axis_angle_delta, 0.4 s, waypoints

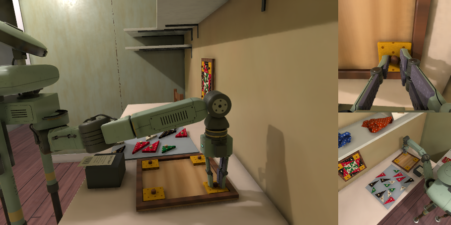R 828 -275 41, 0 0 -100, 100 8 0, 20. Base. Camera 668 -890 426, 4 97 -25, 100 -5 -4

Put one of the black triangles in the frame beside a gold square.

position: 0.0 0.0 1.0; rotation: -0.11 -0.60 -0.79 0.1; gripper: 2.3
base: 0.0 0.0 0.0
